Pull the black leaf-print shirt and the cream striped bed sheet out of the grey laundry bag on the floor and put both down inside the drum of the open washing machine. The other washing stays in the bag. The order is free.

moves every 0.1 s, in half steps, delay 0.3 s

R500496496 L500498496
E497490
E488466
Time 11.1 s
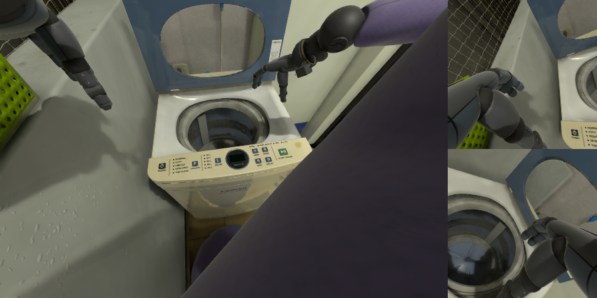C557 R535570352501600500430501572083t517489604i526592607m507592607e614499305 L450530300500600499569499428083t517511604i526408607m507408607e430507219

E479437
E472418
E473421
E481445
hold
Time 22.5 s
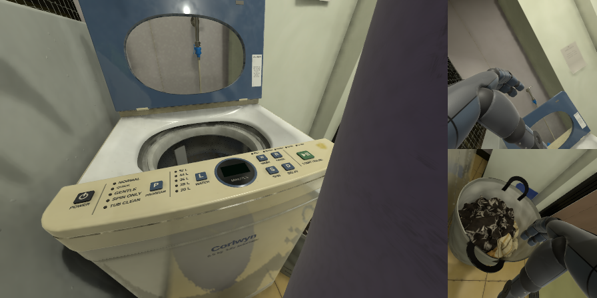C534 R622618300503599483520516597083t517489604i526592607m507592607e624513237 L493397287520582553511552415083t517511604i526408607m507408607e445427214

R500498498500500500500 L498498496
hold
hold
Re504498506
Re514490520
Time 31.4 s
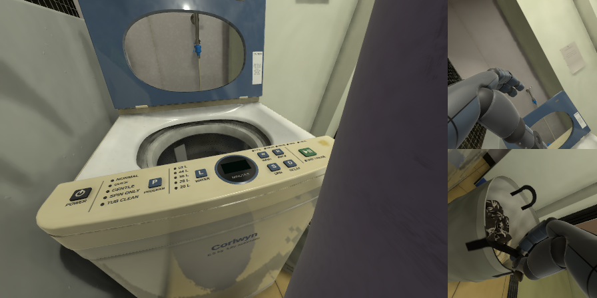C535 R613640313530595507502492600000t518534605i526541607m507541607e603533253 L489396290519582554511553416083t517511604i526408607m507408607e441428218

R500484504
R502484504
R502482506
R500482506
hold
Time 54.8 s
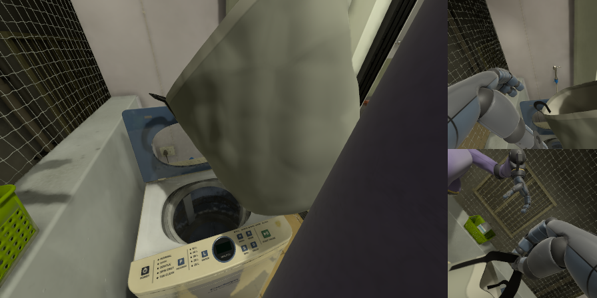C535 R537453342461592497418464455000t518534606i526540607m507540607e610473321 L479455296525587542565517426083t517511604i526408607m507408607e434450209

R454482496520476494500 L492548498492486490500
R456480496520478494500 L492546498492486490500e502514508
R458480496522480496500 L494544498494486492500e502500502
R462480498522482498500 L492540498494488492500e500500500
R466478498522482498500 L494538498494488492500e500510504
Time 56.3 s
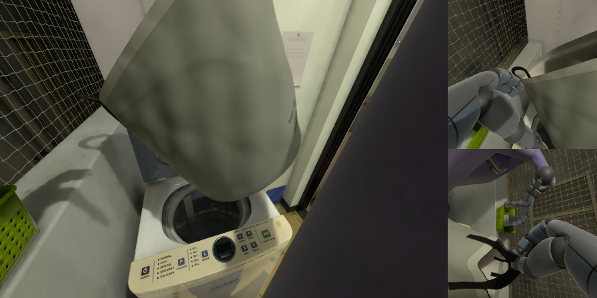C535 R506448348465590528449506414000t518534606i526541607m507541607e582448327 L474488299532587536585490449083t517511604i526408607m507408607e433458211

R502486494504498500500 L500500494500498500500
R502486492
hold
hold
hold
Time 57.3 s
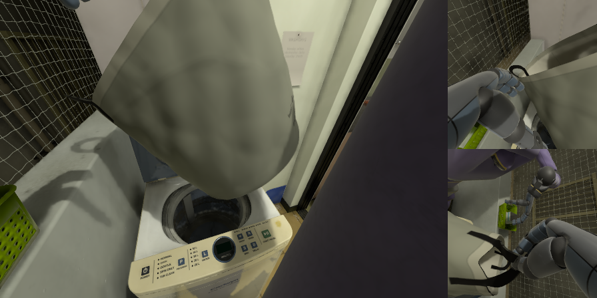C535 R505446349464588531451510414000t518534606i526541607m507541607e580447327 L474490299532588536586488451083t517511604i526408607m507408607e434456211

L500496494
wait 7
E507487
E520461
E537430
E548409
E549408
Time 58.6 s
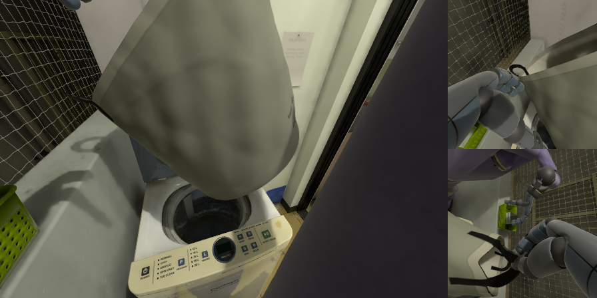C535 R505446349464588531451510414000t518534606i526541607m507541607e580447327 L474490299532588536586488451083t517511604i526408607m507408607e434456211

E537428
hold
hold
hold
hold
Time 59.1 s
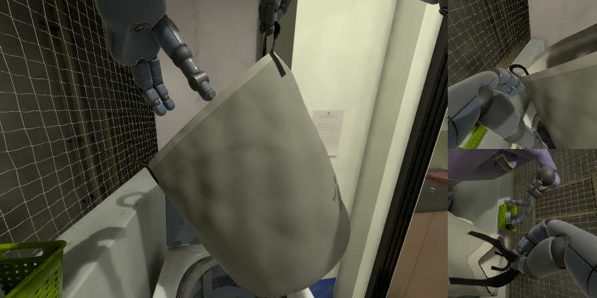C513 R530453346470588537436510424000t518534606i526541607m507541607e600453311 L491496303538588529576488436083t517511604i526408607m507408607e435462224

hold
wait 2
R503488486
R503486482
R504486474
R504486468
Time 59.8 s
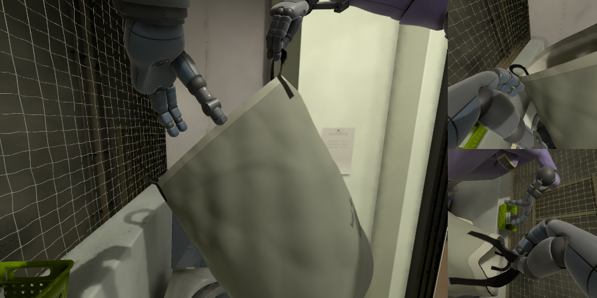C507 R530452348473588539431510428000t518534606i526541607m507541607e597452308 L487495307540588527572488431083t517511604i526408607m507408607e427461232

R502484462500498500500
R502484458498498500500
R502484456498498500500
R502484458
R502484462498498500500
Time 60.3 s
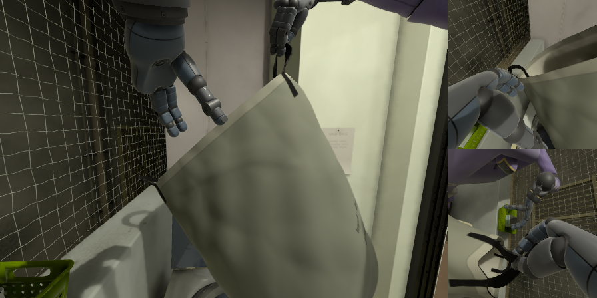C507 R530451342472588538431510428000t518534606i526541607m507541607e600453307 L487495307540588527572488431083t517511604i526408607m507408607e427461232

R500484466
R500486472
R500488478
hold
hold
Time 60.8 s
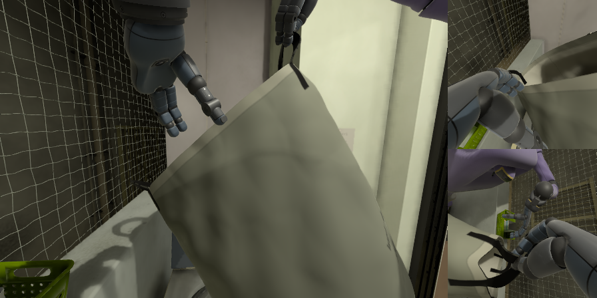C507 R530451334472589536432508427000t518534606i526541607m507541607e603454306 L487495307540588527572488431083t517511604i526408607m507408607e427461232

hold
hold
hold
hold
R500488494
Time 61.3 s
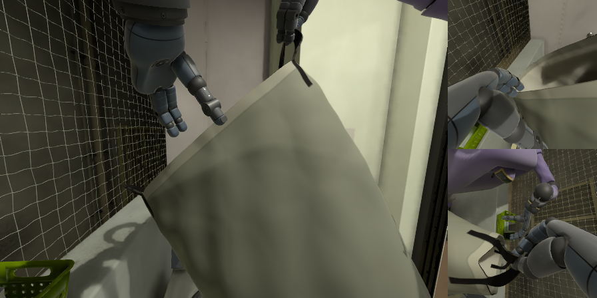C507 R530451333472589536432508427000t518534606i526541607m507541607e604454306 L487495307540588527572488431083t517511604i526408607m507408607e427461232

hold
hold
R502486490
hold
hold
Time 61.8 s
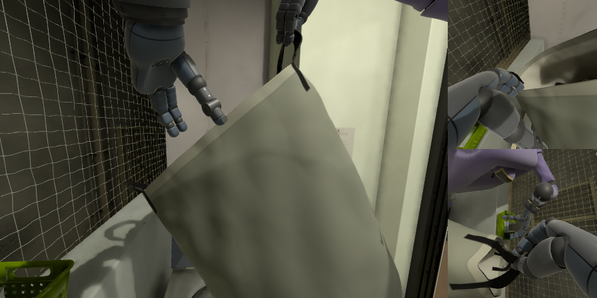C507 R530451333472589536432508427000t518534606i526541607m507541607e603454306 L487495307540588527572488431083t517511604i526408607m507408607e427461232

hold
hold
hold
hold
hold
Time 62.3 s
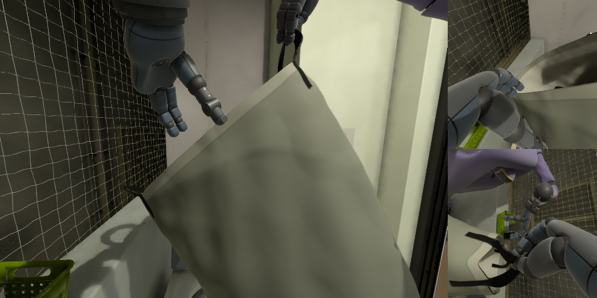C507 R530451333472589536432508427000t518534606i526541607m507541607e603454306 L487495307540588527572488431083t517511604i526408607m507408607e427461232

hold
hold
hold
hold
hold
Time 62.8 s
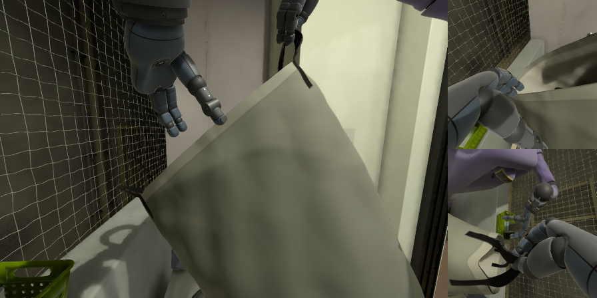C507 R530451333472589536432508427000t518534606i526541607m507541607e603454306 L487495307540588527572488431083t517511604i526408607m507408607e427461232

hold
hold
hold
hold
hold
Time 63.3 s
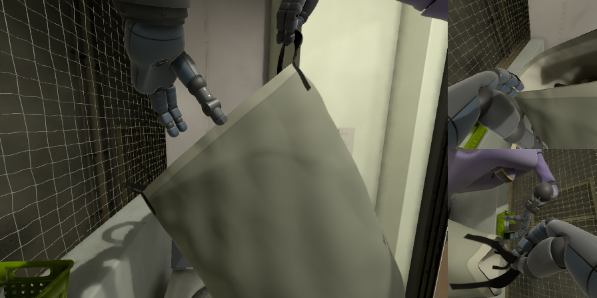C507 R530451333472589536432508427000t518534606i526541607m507541607e603454306 L487495307540588527572488431083t517511604i526408607m507408607e427461232

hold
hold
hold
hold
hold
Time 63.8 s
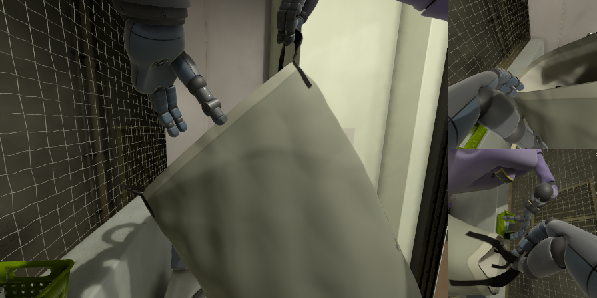C507 R530451333472589536432508427000t518534606i526541607m507541607e603454306 L487495307540588527572488431083t517511604i526408607m507408607e427461232

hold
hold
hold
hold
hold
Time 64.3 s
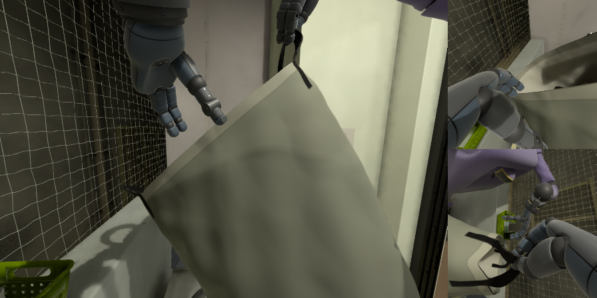C507 R530451333472589536432508427000t518534606i526541607m507541607e603454306 L487495307540588527572488431083t517511604i526408607m507408607e427461232

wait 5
R500488492502496498500
R500488492502492498500
R500488492502488498500
R500488494502484496500
R500488494506478496500
R498488494508476496500
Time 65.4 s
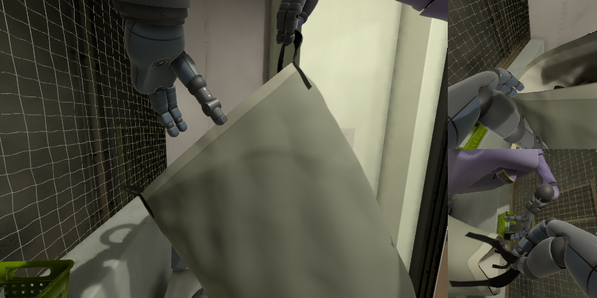C507 R530451333471589536434509426000t518534606i526541607m507541607e603454306 L487495307540588527572488431083t517511604i526408607m507408607e427461232

R500486492508474494500
R500486492508474494500
R500488494510474494500
R500490494510474496500
R500488494510476496500
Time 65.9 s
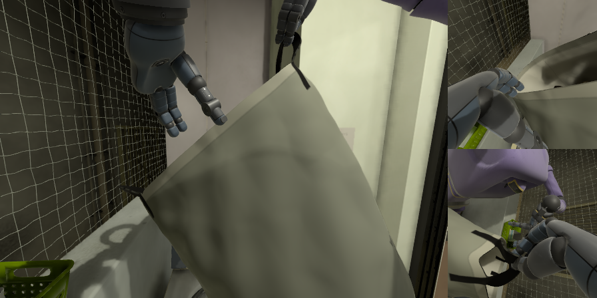C507 R530451333467588533452515414000t518534606i526541607m507541607e598451307 L487495307540588527572488431083t517511604i526408607m507408607e427461232

R500488494508478496500
R500488492508482496500
R500488492506486496500
R502488492506490498500
R502488492504492498500
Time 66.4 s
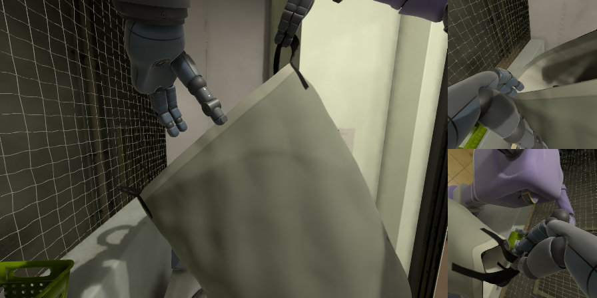C507 R530451334463587532470522407000t519534606i526541607m507541607e595450308 L487495307540588527572488431083t517511604i526408607m507408607e427461232

hold
hold
hold
hold
R500486490
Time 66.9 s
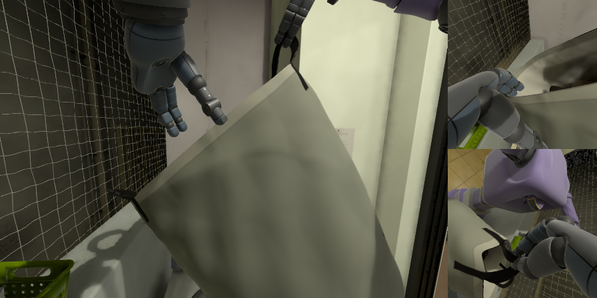C507 R530451334462587532478525406000t519534606i526541607m507541607e594449308 L487495307540588527572488431083t517511604i526408607m507408607e427461232

hold
hold
hold
hold
hold
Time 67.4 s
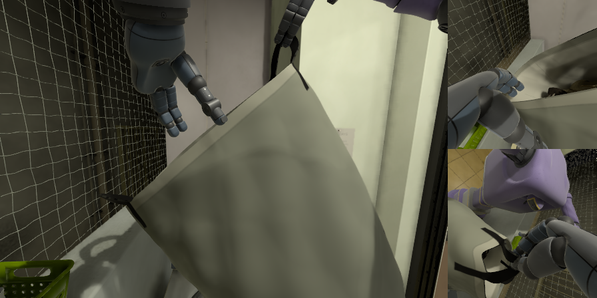C507 R529451334463587532478525406000t519534606i526541607m507541607e594449308 L487495307540588527572488431083t517511604i526408607m507408607e427461232

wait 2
R502488490506500506500 L498492496500502500500
R502490490510502512500 L496488496500504500500
R502488490510504514500 L494480498502506500500
R502488488510504514500 L492472498502508500500
R500486484508502512500 L486464500502512502500
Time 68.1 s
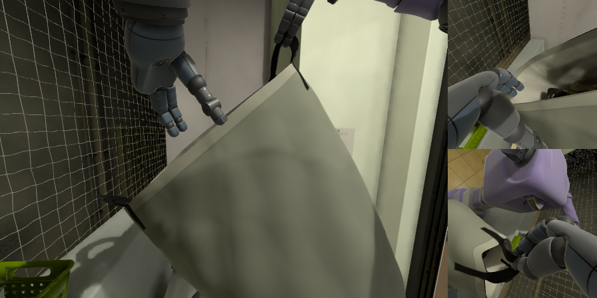C507 R529451333460585534477526406000t519534606i526541607m507541607e596450308 L487495307540588526571488431083t517511604i526408607m507408607e427461232

R498484480508500510500 L482460504502516502500
R496482476 L482458504504518502500
R494480472504498502500 L480454506504520502500
R492478468 L478456506504522502500
R492476464 L476460508504524502500
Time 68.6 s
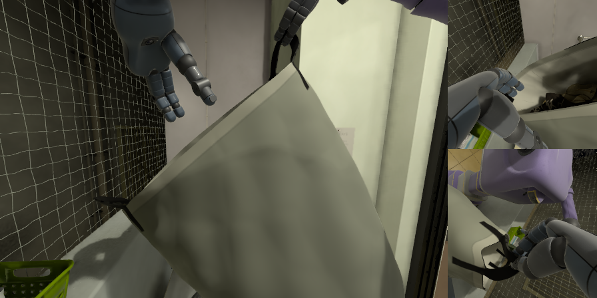C507 R529450332452578541471530409000t519534606i526541607m507541607e601453307 L484487309542588523563490423083t517511604i526408607m507408607e424460229

R490474460500498500500 L476466508504526504500
R490472458498498498500 L476472508504526504500
R488472456498496498500 L476480510504526502500
R488472454498496498500 L476490510504526502500
R488472456498498498500 L476498508504524504500
